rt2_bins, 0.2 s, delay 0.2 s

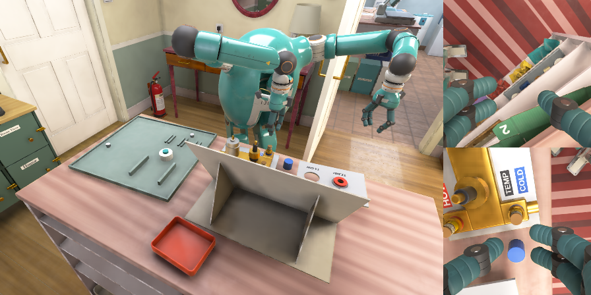R 413 -154 997, 0 0 -100, -68 73 0, 23, tips 0 -21 145, 12 19 147, -12 20 146. L 487 245 980, 0 0 -100, 100 0 0, 36, tips 0 27 145, 12 -26 146, -12 -26 147. Base. Camera 1046 -571 1460, -76 26 -60, 32 95 1

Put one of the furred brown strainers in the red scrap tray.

0 128 127 108 128 128 128 207 128 128 128 128 128 128 128 128 128 128 128 128 128 128 128 181 128 128 128 128 128 128 128 128 128 128 128 128
